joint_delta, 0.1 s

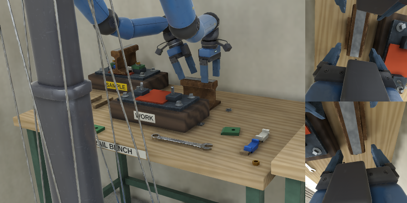R joints -14 30 58 1 -88 -76, 594 -87 131, 0 1 -100, 100 -1 0, 86. L joints -12 30 56 23 -82 -81, 595 22 133, 0 -39 -92, -100 1 0, 86. Torso joints 812. Base. Camera -892 -899 631, 75 57 -33, 58 -81 -8

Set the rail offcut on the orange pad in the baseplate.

R499505483500511501500 L497506480501514497500 B500500500
